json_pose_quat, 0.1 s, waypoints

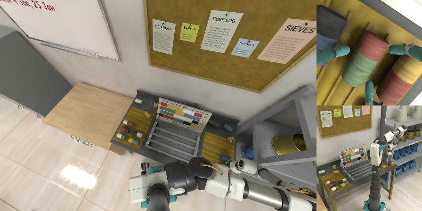R -1 -602 27, 0 0 -100, -87 49 0, 75, tips 0 -44 200, 38 22 199, -38 22 199. Base. Head -10 59. Camera 36 -24 1190, 51 -8 -86, -17 -99 -1
{"arm": {"position": [-0.001, -0.602, 0.027], "rotation": [0.003, 0.503, -0.865, 0.000], "gripper": 0.075, "thumb": [0.000, -0.044, 0.200], "index": [0.038, 0.022, 0.199], "middle": [-0.038, 0.022, 0.199]}, "base": [0.000, 0.000, 0.000], "head": [-0.168, 1.032]}

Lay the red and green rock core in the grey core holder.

{"arm": {"position": [-0.002, -0.601, 0.028], "rotation": [-0.002, 0.502, -0.865, 0.000], "gripper": 0.053, "thumb": [0.000, -0.031, 0.200], "index": [0.027, 0.015, 0.199], "middle": [-0.028, 0.016, 0.199]}}
